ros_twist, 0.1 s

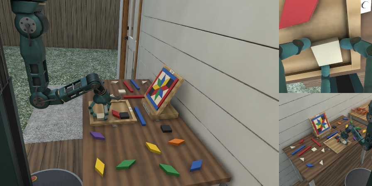R 371 4 844, 0 0 -100, -74 -67 0, 63, tips 0 -40 150, 34 20 149, -34 20 149. Base. Camera 226 -930 1431, 33 85 -42, 94 -32 9

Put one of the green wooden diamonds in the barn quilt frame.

twist: {linear: {x: -0.001, y: 0.000, z: 0.037}, angular: {x: 0.00, y: 0.00, z: 0.00}}
gripper: {position: 0.065}
thumb: {thumb_x: 0.000, thumb_y: -0.010, thumb_z: 0.003}
index: {index_x: 0.012, index_y: 0.007, index_z: 0.004}
middle: {middle_x: -0.014, middle_y: 0.003, middle_z: 0.002}
cmd_vel: {linear: {x: 0.000, y: 0.000}, angular: {z: 0.00}}
